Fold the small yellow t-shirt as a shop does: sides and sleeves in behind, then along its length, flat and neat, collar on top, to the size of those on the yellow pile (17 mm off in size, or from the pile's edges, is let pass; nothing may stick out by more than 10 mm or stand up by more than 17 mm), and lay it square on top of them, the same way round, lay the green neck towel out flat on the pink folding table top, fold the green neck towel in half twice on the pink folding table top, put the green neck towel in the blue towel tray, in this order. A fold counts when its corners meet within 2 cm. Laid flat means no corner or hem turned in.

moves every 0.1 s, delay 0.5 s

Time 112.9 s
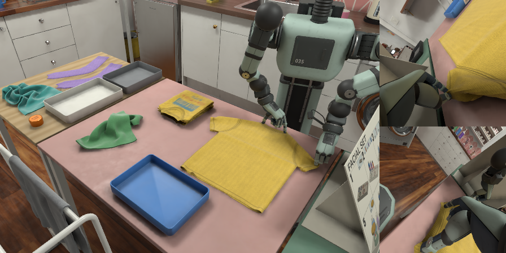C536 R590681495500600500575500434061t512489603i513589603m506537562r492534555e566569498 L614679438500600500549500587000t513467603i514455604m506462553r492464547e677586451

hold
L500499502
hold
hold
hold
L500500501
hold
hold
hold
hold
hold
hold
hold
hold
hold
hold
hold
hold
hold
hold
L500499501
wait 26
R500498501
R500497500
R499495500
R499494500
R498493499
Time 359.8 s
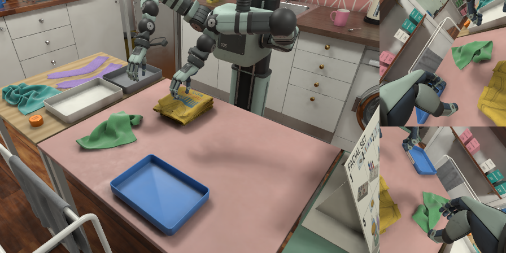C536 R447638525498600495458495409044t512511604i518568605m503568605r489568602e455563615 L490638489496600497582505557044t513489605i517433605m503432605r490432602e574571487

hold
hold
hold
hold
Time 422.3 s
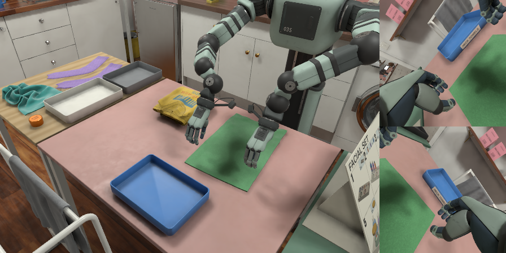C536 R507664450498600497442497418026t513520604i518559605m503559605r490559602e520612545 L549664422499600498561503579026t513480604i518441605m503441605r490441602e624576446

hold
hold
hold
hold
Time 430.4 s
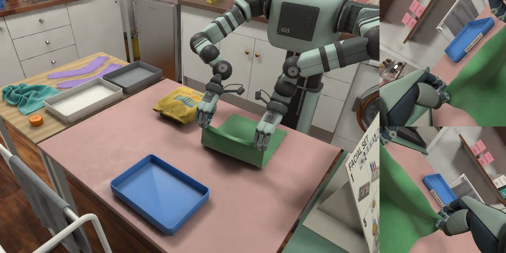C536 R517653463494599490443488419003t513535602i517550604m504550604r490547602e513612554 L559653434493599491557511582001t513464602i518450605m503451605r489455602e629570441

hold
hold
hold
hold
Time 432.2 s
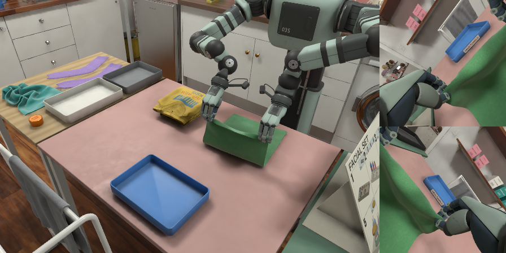C536 R522652469492599489443487419003t513535602i517550604m504550604r490547602e514612558 L563652440493599489557513581001t513464602i518450605m503451605r489455602e631568444

B478499500
hold
hold
hold
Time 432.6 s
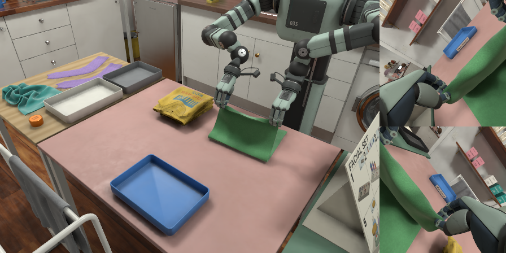C536 R537650492492599488443485419003t513535602i517550604m504550604r490547602e529612580 L579650463492599488557515581001t513464602i518450605m503451605r489455602e646568466

hold
hold
hold
hold
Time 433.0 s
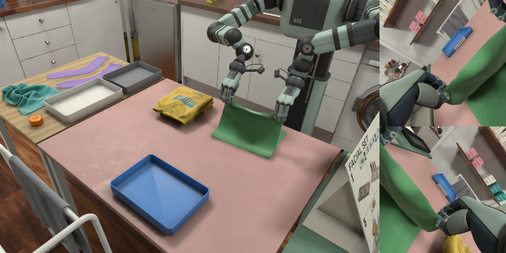C536 R540651495492599488443486419003t513535602i517550604m504550604r490547602e533612584 L581651466492599488557514581001t513464602i518450605m503451605r489455602e649569470

hold
hold
hold
R503501504499500501500 L503501504499500501500
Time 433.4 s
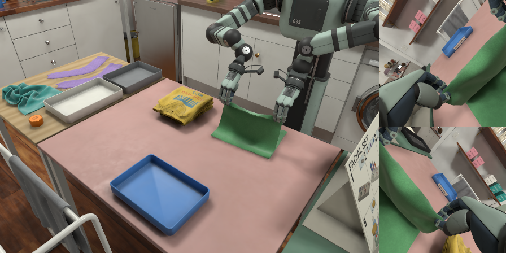C536 R540650496492599488443486419003t513535602i517550604m504550604r490547602e532612584 L581650466492599488557514581001t513464602i518450605m503451605r489455602e649568470

R505504507498500502500 L506504507498500502500
R507507508497500502500 L507507509497500502500
R507508508496500502500 L507508509496500503500
R507509509496500503500 L507510510496500503500
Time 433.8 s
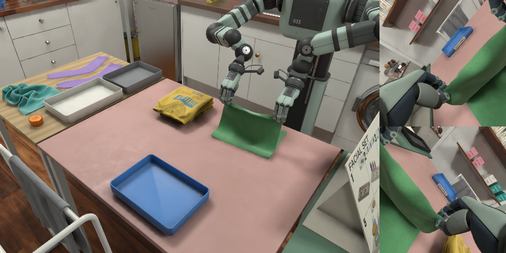C536 R540651495492599488443486419003t513535602i517550604m504550604r490547602e532612584 L581651466492599489557514581001t513464602i518450605m503451605r489455602e649568470

R508510510495499503500m500497499 L507510510496500503500
R509510510495499503500 L508511511495500503500
R509511511495500504500 L509512511495500504500
R509512510494500504500t501507497 L509512511494500504500
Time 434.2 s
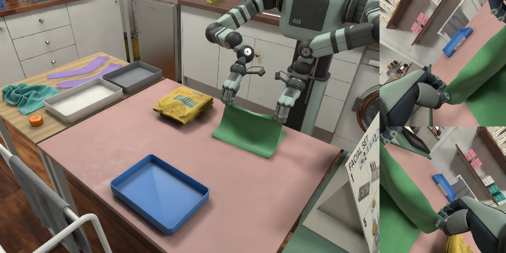C536 R542654498489598484443481420003t513535602i517550604m504550604r490547602e531613589 L584653469489598484556519580001t513464602i518450605m503451605r489455602e648571470

R509512510493500503500t501507498 L509512511494500504500
R509512510493500503500e495477482 L507512512495500505500e498537506
R509513510494500504500 L506512513495500505500e522557502
R509514511494501504500i500493498m500497499r500499500 L508512511493500505500e534557502
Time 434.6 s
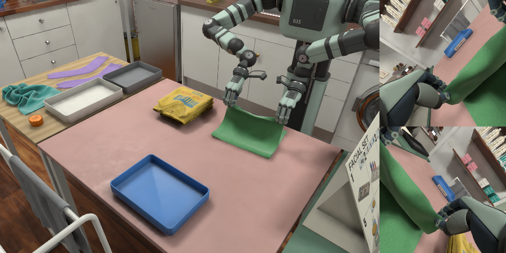C536 R545659502484596478445472421002t513535602i517551604m504550605r490547602e527609595 L587659473484596477555528579001t513464602i518450605m503451605r489455602e645577471

R508514511494501504500 L511512508493499505500e521534504
R507514512494501504500 L509511509494499505500e504515505
R505514512495501504500m500496499 L507511511494500504500e496507505
R505515512496501503500i499492498 L506511510495500503500e493504504
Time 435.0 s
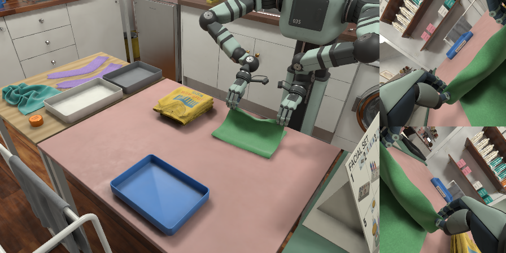C536 R548663505479593470447463423002t513536602i517551605m504550605r490547602e525600591 L589664477479593471554536576001t513464602i518450605m503451605r489455602e644587473

R506513511496501503500 L505511509496500503500
R505508508496501503500t501507497r500499500 L505509507496500503500
R505507507496501503500t501508497i500492497 L505508506497500502500
R504505506e517503491 L503505505e494500502
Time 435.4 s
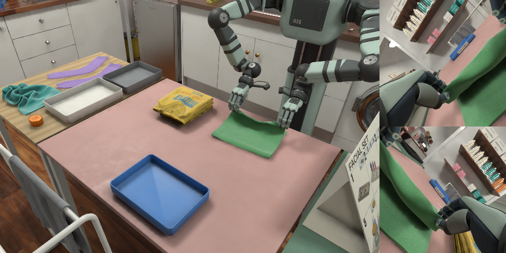C536 R551670510473588461450453427001t513536602i518551605m504550605r490546602e537591561 L592670481472588461550548572001t513464602i518450605m503451605r489455602e653606475

Re501501501 L501501503499500501500
R500500503500500500500
Rm500496498
hold
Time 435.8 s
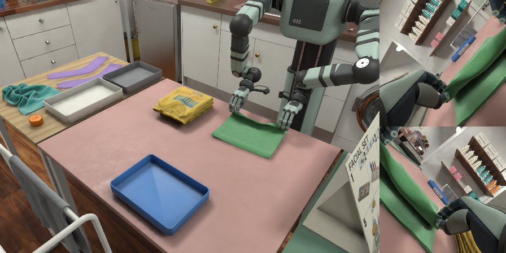C536 R552674512470585456452447430001t513536602i517550605m503549605r490545602e554592547 L594674483469584456548554569001t513463602i518450605m503451605r489455602e651608477

hold
hold
hold
R500500503 L500499500
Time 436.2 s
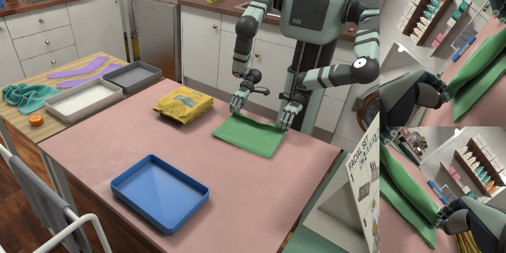C536 R552675513469584455452445431000t513536602i518550605m503549605r490545602e559593544 L594675484469584455548555569001t513463602i518450605m503451605r489455602e650609477

hold
hold
hold
hold
hold
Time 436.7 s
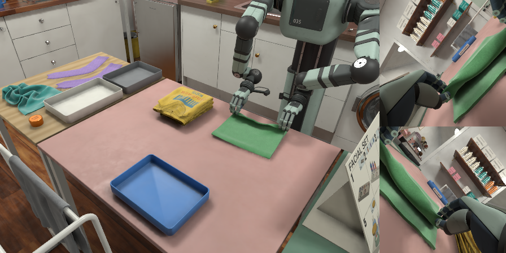C536 R553675513469584455452445431000t513536602i518550605m503549605r490545602e559593544 L595675484469584455548555569001t513463602i518450605m503451605r489455602e650609477

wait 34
R501500502 L502500502
R502501503e495499502 L502501503
R502502503e495499503 L503502504
R502502503e496501502 L503503505
R502503504e497501502 L503503505
R502503504e496501502 L503503504
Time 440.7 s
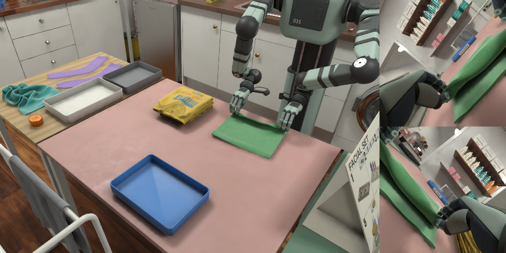C536 R552675513469584455452445431000t513536602i518550605m503549605r490545602e559594544 L595675484469584455548555569001t513463602i518450605m503451605r489455602e650608477

R502502503e494500503 L503502503501500499500
R502502503501500499500e493501505 L502502503
R501502503e492501505 L502502503
R501502503501500499500e492501505 L501502503501500500500
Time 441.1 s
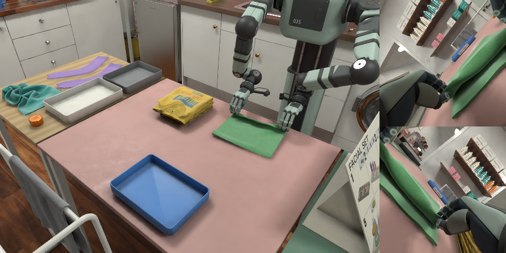C536 R553676514469584455452445431000t513536602i518550605m503549605r490545602e559593544 L596676485469584455548555569001t513463602i518450605m503451605r489455602e651610478

Re494500504
L501499501
hold
hold
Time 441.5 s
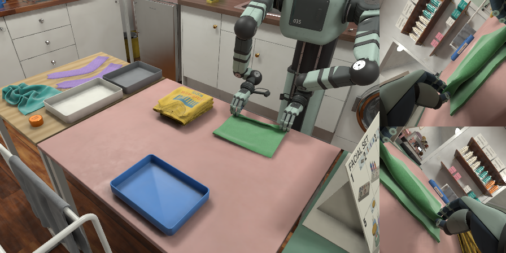C536 R554678515470584456452446431000t513536602i518550605m503549605r490545602e557594545 L597678486469584456548554569001t513463602i518450605m503451605r489455602e651611478

R500499502502500499500 L500499501502500498500
R501499502504500497500t501507498m500497499 L500499501504500497500
R501499502505500496500t501506498i499493498 L500498501505500497500
R501498501505500496500t501505498i499494498 L501498501505500496500
